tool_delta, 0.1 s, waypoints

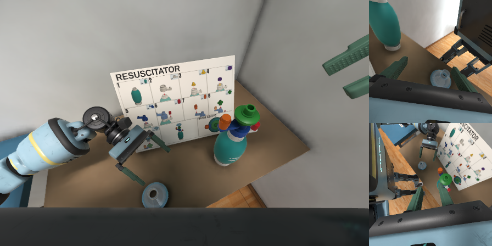R 209 108 156, -59 80 3, 4 -1 100, 37. L -91 420 152, 76 42 -49, -54 1 -84, 110. Base. Camera 542, 0 81 59, 100 0 0

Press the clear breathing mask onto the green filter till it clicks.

R500501500500500500500 L450537492472488515500 B500500500
